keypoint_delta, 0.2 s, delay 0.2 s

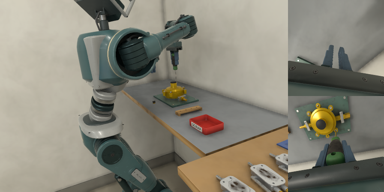R 169 169 1197, 1 100 0, -36 0 93, 31. L 39 249 1445, 0 100 0, 73 0 68, 15. Base. Camera 380, -3 29 96, 99 11 0

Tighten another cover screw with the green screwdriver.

R499502502474500528533500466 L500500500
